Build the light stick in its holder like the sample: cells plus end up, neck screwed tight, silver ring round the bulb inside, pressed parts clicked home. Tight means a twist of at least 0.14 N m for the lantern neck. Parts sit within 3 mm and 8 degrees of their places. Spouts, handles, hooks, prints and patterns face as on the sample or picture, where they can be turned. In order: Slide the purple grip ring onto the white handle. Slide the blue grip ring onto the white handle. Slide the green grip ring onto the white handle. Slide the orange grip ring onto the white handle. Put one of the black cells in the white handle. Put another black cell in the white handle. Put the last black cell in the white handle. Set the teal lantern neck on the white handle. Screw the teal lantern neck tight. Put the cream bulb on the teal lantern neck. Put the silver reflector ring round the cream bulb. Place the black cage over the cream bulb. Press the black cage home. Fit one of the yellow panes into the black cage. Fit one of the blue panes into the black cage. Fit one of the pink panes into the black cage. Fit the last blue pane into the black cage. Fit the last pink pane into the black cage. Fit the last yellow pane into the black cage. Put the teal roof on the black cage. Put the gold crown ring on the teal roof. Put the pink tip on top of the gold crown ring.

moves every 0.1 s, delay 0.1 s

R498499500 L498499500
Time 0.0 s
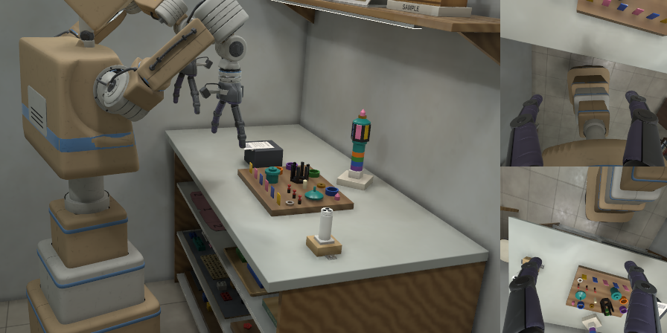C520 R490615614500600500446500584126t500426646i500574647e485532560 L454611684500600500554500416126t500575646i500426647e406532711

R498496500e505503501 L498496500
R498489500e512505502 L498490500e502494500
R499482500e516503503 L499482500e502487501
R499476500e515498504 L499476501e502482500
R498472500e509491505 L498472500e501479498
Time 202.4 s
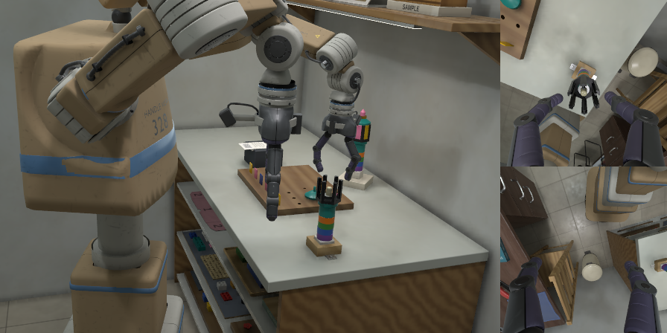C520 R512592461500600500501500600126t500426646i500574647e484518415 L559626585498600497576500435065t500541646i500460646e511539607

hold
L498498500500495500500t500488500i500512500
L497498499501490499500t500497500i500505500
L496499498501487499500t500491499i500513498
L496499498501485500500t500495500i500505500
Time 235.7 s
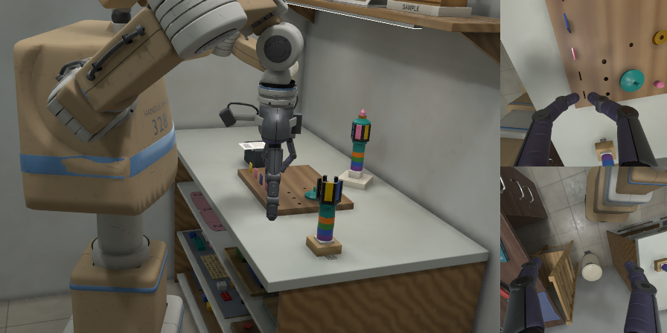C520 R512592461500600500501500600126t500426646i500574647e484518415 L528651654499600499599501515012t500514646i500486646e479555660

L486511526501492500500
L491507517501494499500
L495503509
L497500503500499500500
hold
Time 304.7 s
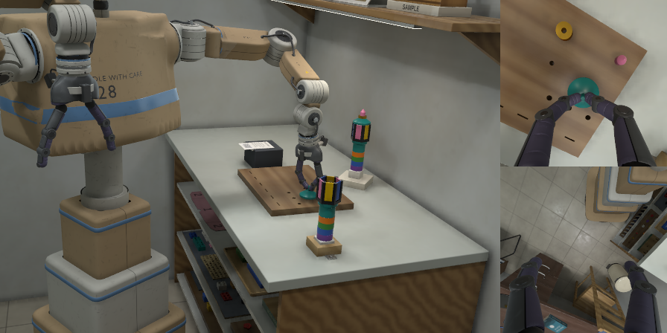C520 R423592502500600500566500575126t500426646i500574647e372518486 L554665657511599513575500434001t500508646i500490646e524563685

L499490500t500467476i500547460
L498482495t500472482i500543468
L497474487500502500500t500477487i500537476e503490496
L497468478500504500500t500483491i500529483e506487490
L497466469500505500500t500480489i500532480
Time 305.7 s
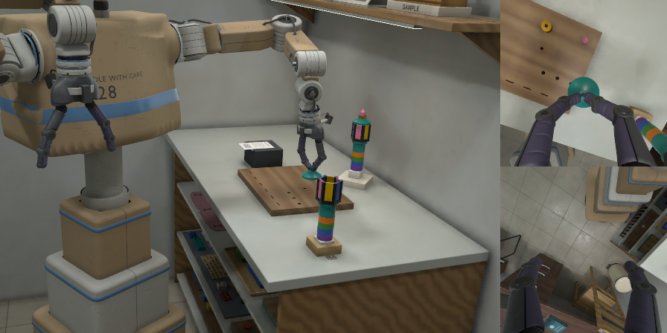C520 R423593502500600500566500575126t500426646i500574647e372518486 L551640635514598511566499425001t500507645i500490646e528550674

L496463462500506501500t500472481i500542468e500465463
L496464462500507500500t500477486i500536476e497468464
L495465461500507500500t500482491i500529483e495472464
L495471459500508500500t500484492i500527485e493475460
L495481454500509500500e492482456
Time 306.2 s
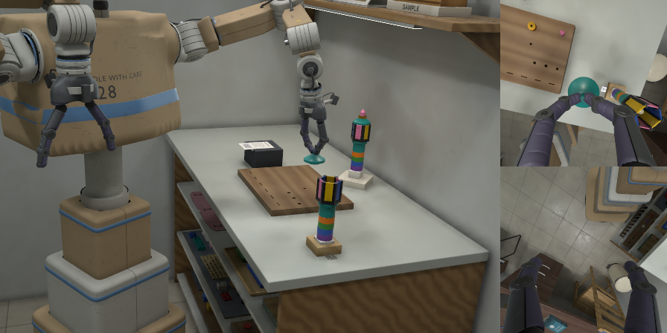C520 R423592502500600500566500575126t500426646i500574647e372518486 L549621615515598510556500417001t500508645i500490646e527533656

L495490452500510500500e493492455
L495496451500511500500
L495498454499510500500
L495499461499509500500t500481490i500530483
L496499470499507500500i500529483
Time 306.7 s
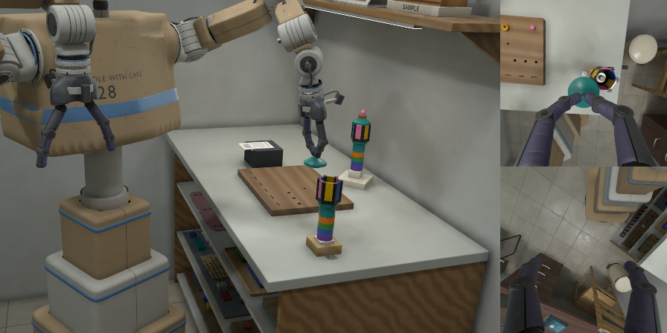C520 R423592502500600500566500575126t500426646i500574647e372518486 L547616588516598507540501408001t500508645i500490646e522528632

L497499480499504500500t500483491i500527485
L499498489499503500500
hold
L499499501
hold
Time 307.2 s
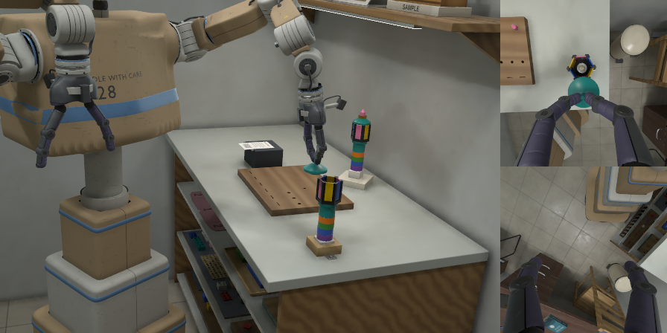C520 R423592502500600500566500575126t500426646i500574647e372518486 L546615578516599505532500405001t500508645i500490646e519529623

hold
hold
L499499502
L500499503
L500499504
hold
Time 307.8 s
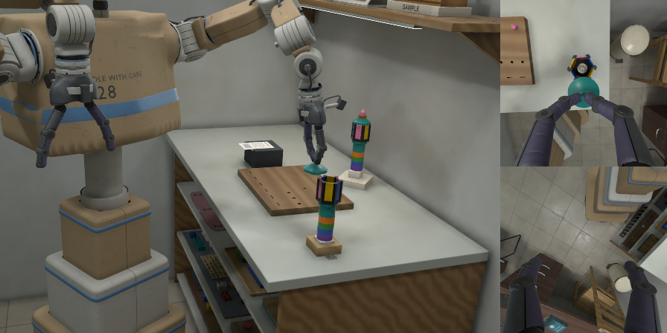C520 R423592502500600500566500575126t500426646i500574647e372518486 L546616578516599505532500405001t500508645i500490646e519529624

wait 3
L499499501
hold
hold
L506500503501500500500
L514502506502500500500
L520503508502500500500
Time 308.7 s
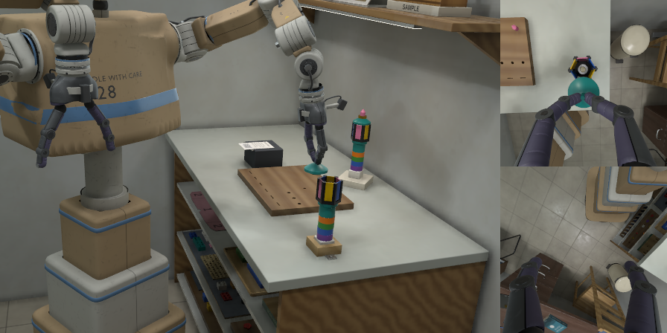C520 R423592502500600500566500575126t500426646i500574647e372518486 L547616579516599506532500405001t500508645i500490646e519529624

L523504509502500500500
L516506507
L507507504
L501504502
L499501502
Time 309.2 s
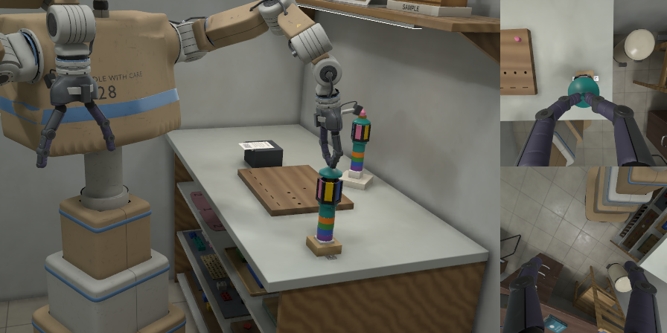C520 R423592502500600500566500575126t500426646i500574647e372518486 L556619582515598509532503405001t500508645i500490646e520533621

hold
hold
L499500501
L499501501
L499503501
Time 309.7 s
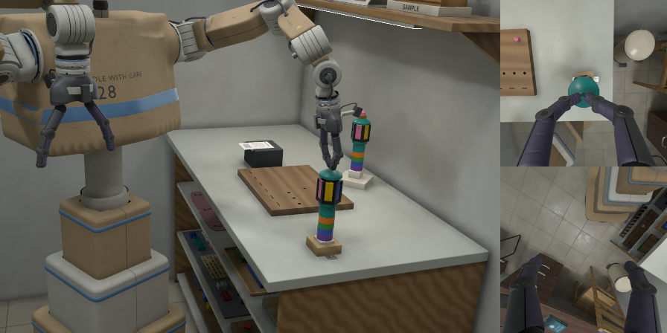C520 R423592502500600500566500575126t500426646i500574647e372518486 L556620582516598509532503405001t500508645i500490646e520533622

L499503501
hold
hold
L498499501
hold
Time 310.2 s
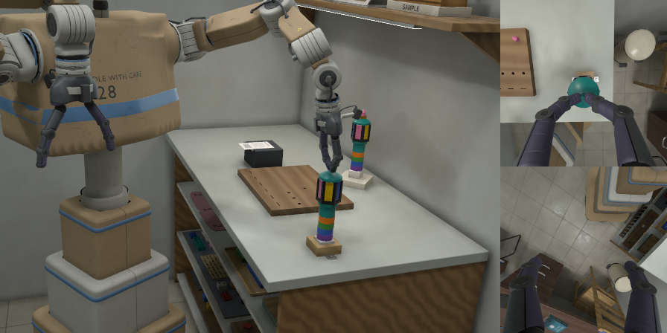C520 R423592502500600500566500575126t500426646i500574647e372518486 L556622582516598509532503405001t500508645i500490646e520534621

hold
hold
hold
hold
hold
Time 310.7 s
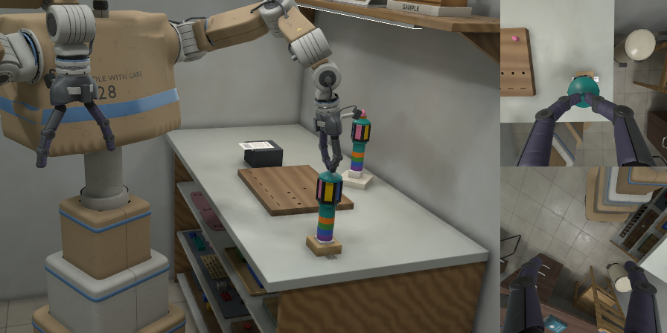C520 R423592502500600500566500575126t500426646i500574647e372518486 L556622582516598509532503405001t500508645i500490646e520534621

L499501502
L500504502
L500506502
L499509502t500479489i500533479
L500511502t500476486i500538474
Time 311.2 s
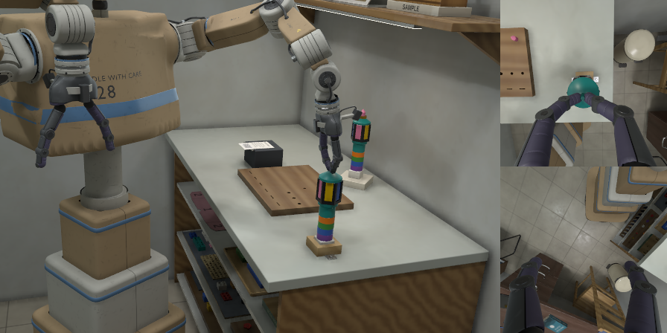C520 R423592502500600500566500575126t500426646i500574647e372518486 L556622582516598508532503405001t500508645i500490646e521535621

L500513503t500472482i500541471
L500513503501500501500t500469479i500544466
Lt500466475i500548460
Lt500465474i500549457
hold
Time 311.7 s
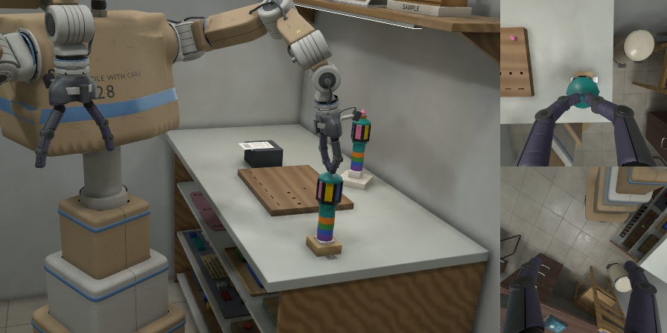C520 R422592502500600500566500575126t500426646i500574647e372518486 L556623581516598508532502405000t500507644i500490645e521536621

hold
hold
L499506504
L499501504
L499496503
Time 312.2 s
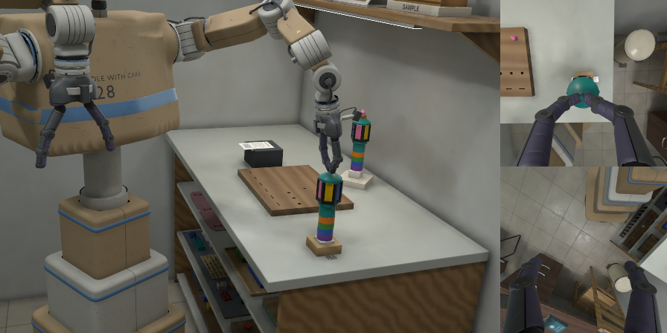C520 R423593502500600500566500575126t500426646i500574647e372518486 L556623582516598508532503405000t500506644i500490645e521536621

L498492502
L497491501t500467477i500547461
Lt500467476
Lt500466474i500549457
hold
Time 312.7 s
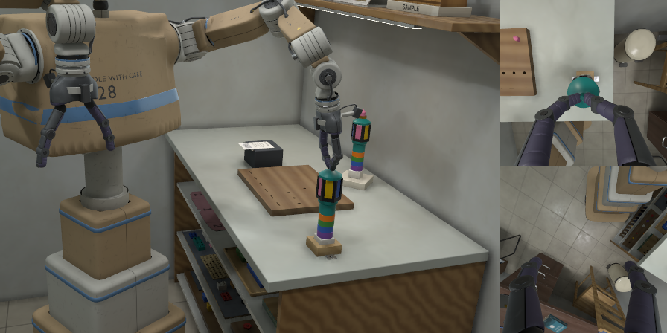C520 R423592502500600500566500575126t500426646i500574647e372518486 L556621582516598509532503405000t500507644i500490645e520534621

hold
hold
hold
hold
hold
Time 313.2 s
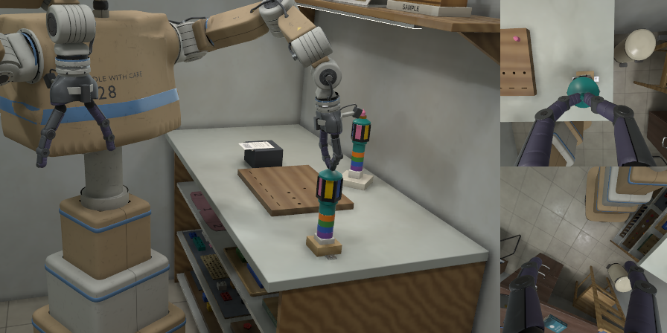C520 R423592502500600500566500575126t500426646i500574647e372518486 L556621582516598509532504405000t500507644i500490645e520534621

hold
hold
hold
L499502502
L499504502
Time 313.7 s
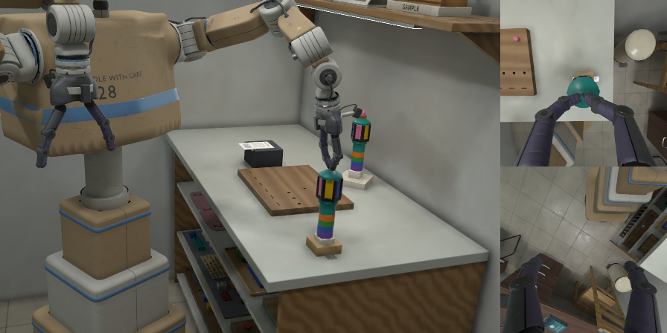C520 R423592502500600500566500575126t500426646i500574647e372518486 L556621582516598509532503405000t500507644i500490645e520534621

L499503501
hold
L498498501
hold
hold
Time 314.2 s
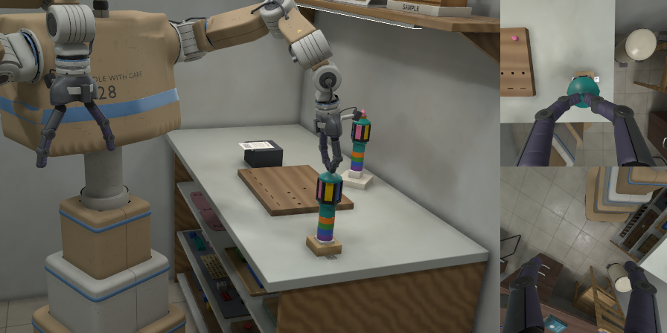C520 R423592502500600500566500575126t500426646i500574647e372518486 L556623582516598509532504405000t500507644i500490645e521535621

Lt500473482i500541471
Lt500490495i500516493
Lt500501500i500499500
Lt500503500i500497500
Lt500503500
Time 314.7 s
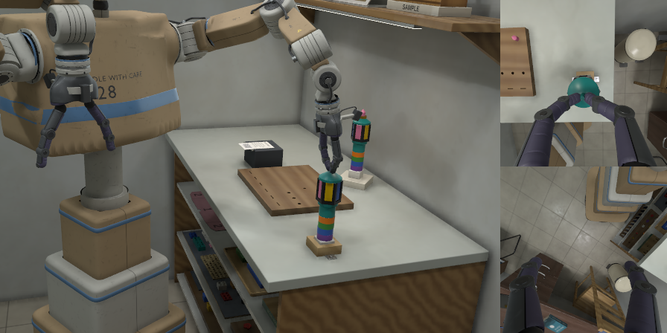C520 R423592502500600500566500575126t500426646i500574647e372518486 L556622582516598509532503405004t500509645i500488646e521535621

hold
Li500499500
Lt500502500
Lt500503500i500499500
Lt500503501i500499501
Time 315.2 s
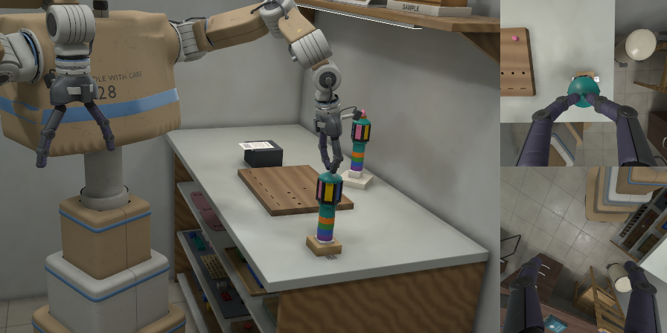C520 R423592502500600500566500575126t500426646i500574647e372518486 L556622582516598509532503405009t500512645i500486646e521535621

L499498501t500502501i500499501
L499493501t500502501
L499487502i500499500
L499480502
L499476501
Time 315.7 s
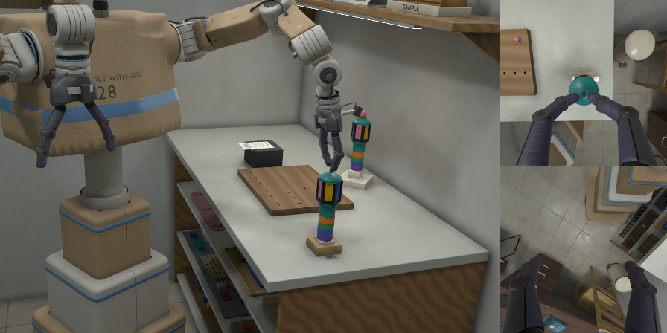C520 R423592502500600500566500575126t500426646i500574647e372518486 L556619582516598509532503405014t500516646i500485647e520533621

L498479501
L499485502
L499492501
hold
hold
